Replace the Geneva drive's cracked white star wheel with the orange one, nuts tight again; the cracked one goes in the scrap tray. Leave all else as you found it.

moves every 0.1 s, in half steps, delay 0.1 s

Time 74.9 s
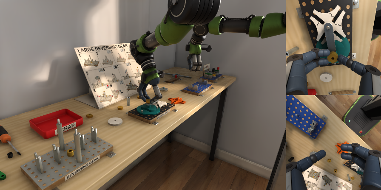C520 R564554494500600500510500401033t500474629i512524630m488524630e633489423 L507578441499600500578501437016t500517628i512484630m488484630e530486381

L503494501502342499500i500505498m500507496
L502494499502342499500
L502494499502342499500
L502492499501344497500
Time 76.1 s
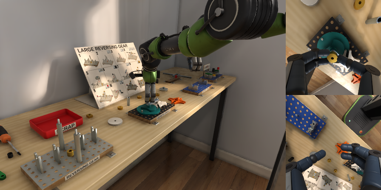C520 R564554494500600500510500401033t500474629i512524630m488524630e633489423 L507575442500600500486500599016t500516628i512484630m488483630e546492351

L502494499t500497499i500503499m500506496
hold
hold
hold
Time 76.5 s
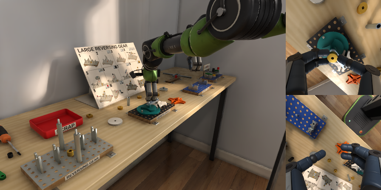C520 R564554494500600500510500401033t500474629i512524630m488524630e633489423 L507574442500600500482500598016t500517629i512484630m488483630e547492351

R488498486 L501494497
R472498472 L498492492
R441498446 L487486470
R417500423 L475486445
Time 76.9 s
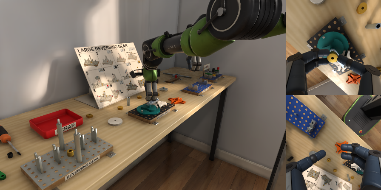C520 R562554492500600500510500401033t500474629i512524630m488524630e634489426 L507574441500600500482500598017t500517629i512484630m488483630e547492350

R394500404 L456488408
R384504394500498500500 L443492381500502500500
R379524390500488500500 L433496361500508500500
R378548388500474500500 L434500358500520500500t500496499m500506496
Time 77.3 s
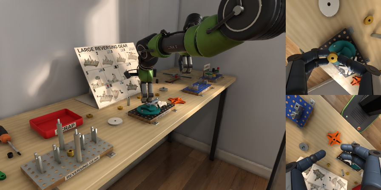C520 R547554479500600500511500401033t500474629i512524630m488524630e630490433 L501572430500600500483500598017t500517629i512484630m488483630e551492344

R381574389498444501500 L441510374500536500500t500495498i500504498m500507495
R382588391498416501500 L453522398500548500500t500494497i500505498m500508495
R388578398497398499500 L470542436500548500500t500493496
R401562409498396501500 L483562466498538501500t500493497
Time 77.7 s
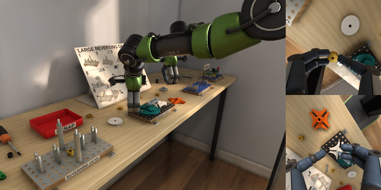C520 R525566459501600501542501409033t500474629i512524630m488524630e615492439 L490574406501600500502500600016t500517629i512484630m488484629e558491345

R427548434498420501500 L495578487498522501500t500495498i500504498m500507496
R455546459499448503500 L500580496t500497499i500503498m500506496
R480548481499474503500 L503568498t500495498i500504498
R493546492 L504552500t500496498i500503498m500505497
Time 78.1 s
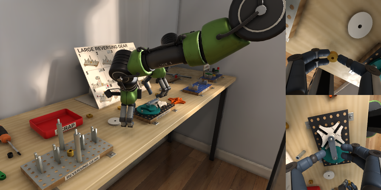C520 R513575448501600501576500435033t500474629i512524630m488524630e607492439 L489587404500600500515500599017t500517629i512484630m488484629e552492348

R502536499 L503530501t500498499i500501499m500502499
R503524501 L502512499t500501500i500499500m500499500
L502486499t500502500i500498500m500498500
R500504500 L502462499t500503500i500496500m500496500
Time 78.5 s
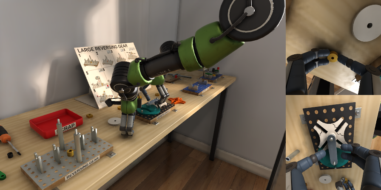C520 R512581448500600500578500438033t500474629i512524630m488524630e606492438 L489592404500600500515500599018t500518629i512483630m488483629e551492349

L502428499t500504500i500495500m500496500
L502404499t500505500i500495500m500496501
L503400501m500497501
L502418499m500498501
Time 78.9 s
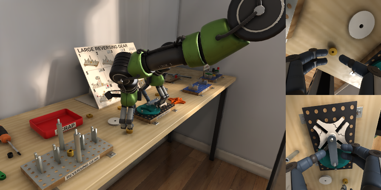C520 R512581448500600500578500437033t500474629i512524630m488524630e605492439 L489580404500600500515500599028t500523629i512478630m488479629e556491346

L503450501
L500476500
hold
hold
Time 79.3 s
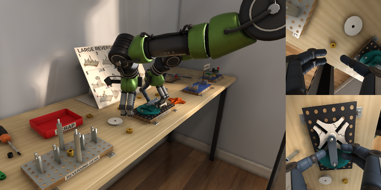C520 R512581448500600500578500437033t500474629i512524630m488524630e605492438 L489572404500600500515500599030t500524629i512477630m488477630e557491345

hold
hold
Rt500505500i500495500m500495500
R503498501498500501500t500509500i500491500m500491500
Rt500512500i500488500m500488500
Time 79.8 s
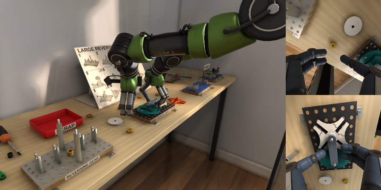C520 R512581448500600500578500437029t500476629i512522630m488522630e605492439 L489572404500600500515500599030t500524629i512477630m488477630e557491345

Rt500504500i500498500m500498500
Rt500503499i500498499m500498499
Rt500504497i500497498m500497498
Rt500506496i500495497m500495497
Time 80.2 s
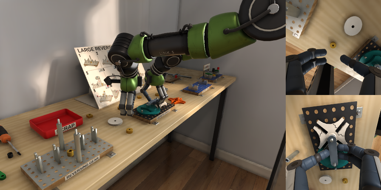C520 R512581448500600500578500437016t500483629i512517631m488517631e606492439 L489572404500600500515500599030t500524629i512477630m488477630e557491345

Ri500495498m500495498
R502492499
R502482499t500505498
R502470499
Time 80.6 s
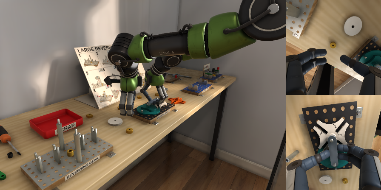C520 R512581448500600500578500437013t500485628i512515630m488515630e606492439 L489572404500600500515500599030t500524629i512477630m488477630e557491345

R503464501
R502468499
R504478500
hold
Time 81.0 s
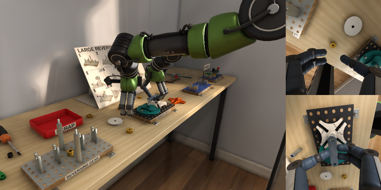C520 R512576448499600500578500437013t500485628i512515630m488515630e608492439 L489572404500600500515500599030t500524629i512477630m488477630e557491345

hold
hold
R506484503 L511498515
R518464508 L522498534501504502500
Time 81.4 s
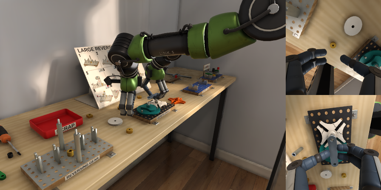C520 R513575448500600500578500437013t500485628i512515630m488515630e609492439 L489572404500600500515500599030t500524629i512477630m488477630e557491345

R548432523 L543498567501518502500
R579408540502506499500 L561498599500540500500
R613402555501524497500 L575498623502570499500
R633410566501548497500 L582498635502598499500
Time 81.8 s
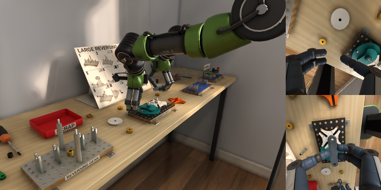C520 R523562453500600500576500435013t500485628i512515630m488515630e621492438 L497572418500600500533501594030t500524629i512477630m488477630e553492346

R645438571499580498500 L584498638502618499500
R646464573500606500500 L584498641502628499500
R643486572502620499500 L580500634502626499500
R634494568502620499500 L574504624501618497500
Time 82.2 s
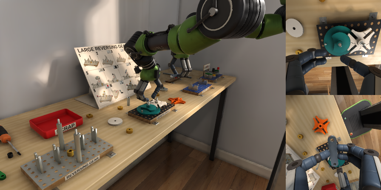C520 R546554465500600499534499406013t500485628i512515630m488515630e637489435 L510572441499600500585501552030t500524629i512477630m488477630e540491362

R608498555503600498500 L558516593501590497500
R578500538503572498500 L540528562501562497500
R544500521503542498500 L521540529
L509544511502514499500
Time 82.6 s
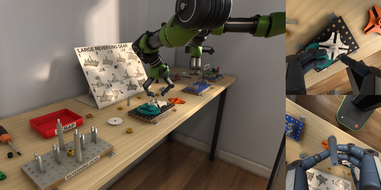C520 R561554473500600500487500401013t500485628i512515630m488515630e641488431 L518576454500600500599500512030t500524629i512477630m488477630e534487379

L501538502
L501526497
R501500497 L501512497500500500500
hold
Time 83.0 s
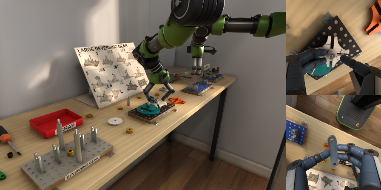C520 R562554473500600500484500401013t500485628i512515630m488515630e641488431 L518582454500600500599500510030t500524629i512477630m488477630e532486382

L500500500
hold
hold
hold
hold
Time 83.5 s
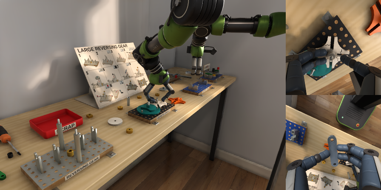C520 R562554473500600500484500401013t500485628i512515630m488515630e641488431 L518582454500600500599500510030t500524629i512477630m488477630e532486383

Rt500504499i500495498m500495498
R499498498
hold
hold
L500504496
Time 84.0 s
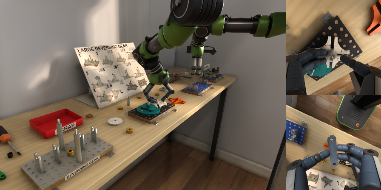C520 R562554473500600500484500401014t500484629i512515630m488515630e641488431 L518582454500600500599500510030t500524629i512477630m488477630e532486383

L497508495500498500500t500497499i500502500m500502500
Rt500506497m500495498 Lt500495500i500504500m500504500
R501498497 Lm500504500
Lt500496501i500504501m500504501
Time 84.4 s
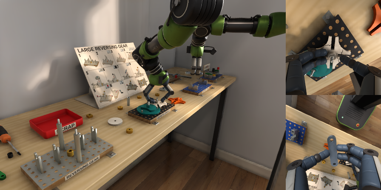C520 R562554473500600500484500401013t500484629i512515630m488515630e641488431 L518583454500600500599500511025t500521629i512479630m488480630e532485383

Lt500496500i500504500m500504500
Lt500495500i500505500m500505500
Lt500495500i500505500m500505500
Lt500495500i500505500m500505500
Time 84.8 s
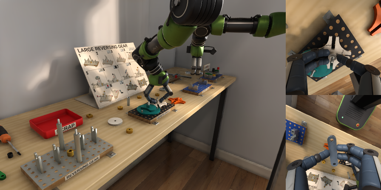C520 R562554473500600500484500401013t500484629i512515630m488515630e641488431 L518583454500600500599500511013t500515630i512485631m488485631e532485383

Lt500501500i500502500m500500501
Lt500498499i500501499m500501499
Lt500496497i500502498m500503498
Lt500495497i500503498
Lt500496498i500502499
Lt500497499i500503499
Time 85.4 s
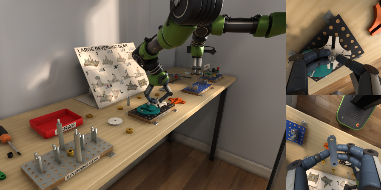C520 R561554473500600500484500401013t500484629i512515630m488515630e641488431 L518583454500600500599500511012t500514629i512485630m488486631e532485383

hold
L502498499
L502496499
L502486499i500503498m500503498
L501476497t500497498
L501462497
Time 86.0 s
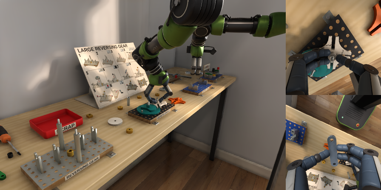C520 R561554473500600500484500401013t500484629i512515630m488515630e641488431 L518583454500600500599500511012t500514629i512485631m488486631e532485383

L501452497
L501450497t500496498i500504498m500504498
L501456497
L501472497
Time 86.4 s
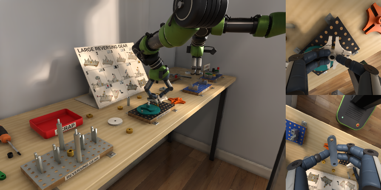C520 R562554473500600500484500401013t500484629i512515630m488515630e641488431 L518576454500600500599500511012t500514628i512485630m488486631e534487379

hold
hold
hold
L502482499500486500500
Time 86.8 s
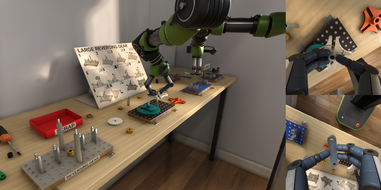C520 R561554473500600500484500401013t500484629i512515630m488515630e641488431 L518572454500600500599500511012t500514628i512485630m488486631e534488378

L502464499500468500500
L502434499500436500500
L501412497500410500500
L501410497500398500500
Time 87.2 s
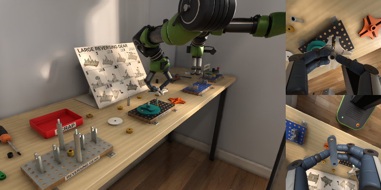C520 R561554473500600500484500401013t500484629i512515630m488515630e641488431 L517564454500600500592500539012t500514628i512485630m488486631e537490371

L503424498500402500500
L503452498500428500500
L502476499500456500500
hold
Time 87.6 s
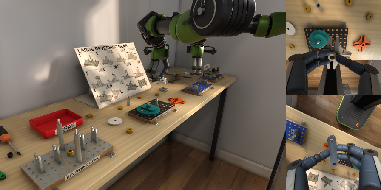C520 R562554473500600500484500401013t500484629i512515630m488515630e641488431 L518554454500600499565500576012t500514628i512485630m488486631e541491362

hold
hold
hold
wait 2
L502498499 B500500499
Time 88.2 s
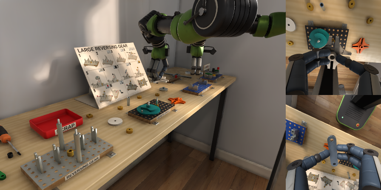C520 R561554473500600500484500401013t500484629i512515630m488515630e641488431 L518554454500600500563500578012t500514628i512485630m488486631e542491362

B499502492
B497506479
Lt500497499m500505497 B495510463
R501498495500500500500 B493514449
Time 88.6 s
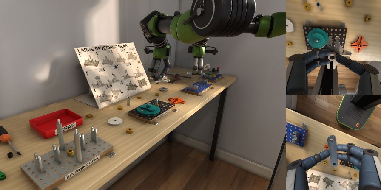C520 R566554473500600500479500402013t500484629i512515630m488515630e643488426 L521554456500600499567501574012t500514628i512485630m488486630e540491363

B491517438
B490519430
B490520425
B490521424
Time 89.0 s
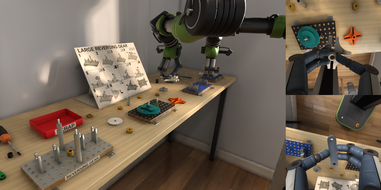C520 R582554468500600500461500408013t500484629i512515630m488515630e648488408 L535554460500600500580500560012t500514629i512485630m488486630e535491365

B491520426
B492518432
B493515441
B493512453
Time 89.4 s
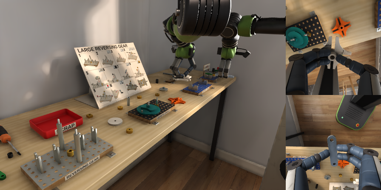C520 R597554461501600500444500417013t500484629i512515630m488515630e650488390 L549554463500600500590500543012t500514629i512485630m488486630e531491370

B495509468
B497505484
hold
hold
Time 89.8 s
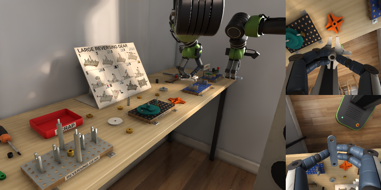C520 R601554458500600500439500421013t500484629i512515630m488515630e650488383 L553554463500600500593500538012t500514629i512485630m488486630e530491371

hold
hold
hold
hold
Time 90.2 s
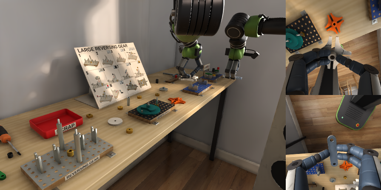C520 R601554459500600500439500421013t500484629i512515630m488515630e650488384 L553554463500600500593501538012t500514629i512485630m488486630e530491371

L483498491
L463498484
L426500471
L391500459
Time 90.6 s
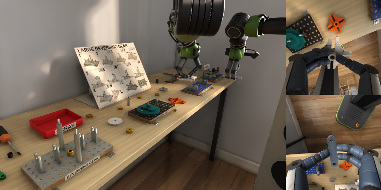C520 R601554459500600500439500421013t500484629i512515630m488515630e650488384 L548554461500600500593500538012t500514629i512485630m488486630e529492369

L364500449
L352498444
L349498442
L346498441500500500500
